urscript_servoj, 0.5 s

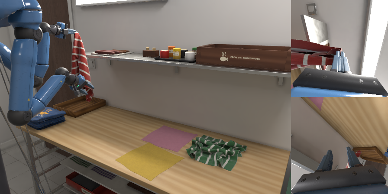R joints -10 -25 144 -9 -66 -43, 434 -184 334, 81 1 -58, -46 61 -64, 45. L joints -26 31 138 -27 -87 -98, 585 75 670, 99 1 -12, 12 -23 97, 3. Torso joints 841. Base. Camera -557 -1239 724, 80 52 -30, 54 -84 -2
servoj([-0.1755, -0.4335, 2.5194, -0.1507, -1.1494, -0.7503]) # right
rq_move(132) # right
servoj([-0.4608, 0.5456, 2.4022, -0.4638, -1.5221, -1.7163]) # left
rq_move(248) # left
set_torso([0.841])
set_base([0.000, 0.000, 0.0000])

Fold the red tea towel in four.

servoj([-0.1859, -0.4322, 2.5198, -0.1609, -1.1524, -0.7416]) # right
servoj([-0.4545, 0.5432, 2.4062, -0.4570, -1.5209, -1.7168]) # left
rq_move(255) # left
set_base([-0.011, -0.094, -0.0009])
